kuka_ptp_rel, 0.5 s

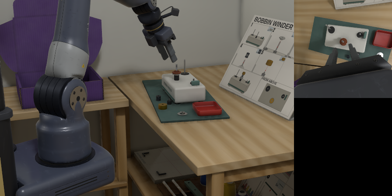R joints -18 23 88 -14 43 -150, 566 124 956, 47 -2 -88, -7 -100 -1, 38. Torso joints 400. Base. Camera -562 -1095 1337, 61 73 -30, 76 -65 -2

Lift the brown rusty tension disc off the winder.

PTP_REL {A1 1.28, A2 4.00, A3 -3.89, A4 0.22, A5 -0.69, A6 -0.64}
